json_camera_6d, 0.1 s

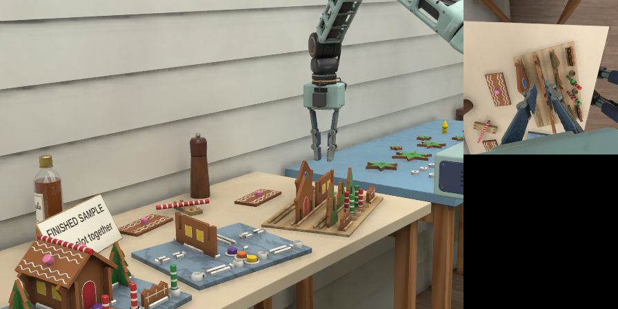R 243 -5 1895, 3 98 21, 91 6 -41, 22. Base. Camera 549, -3 -98 -22
{"arm": {"position": [0.243, -0.005, 1.895], "rotation": [0.411, -0.201, 0.889, 0.911, 0.063, -0.407], "gripper": 0.022}, "base": [0.000, 0.000, 0.000]}

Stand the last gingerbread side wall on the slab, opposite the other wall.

{"arm": {"position": [0.244, 0.001, 1.899], "rotation": [0.416, -0.204, 0.886, 0.909, 0.066, -0.411], "gripper": 0.022}, "base": [0.000, 0.000, 0.000]}
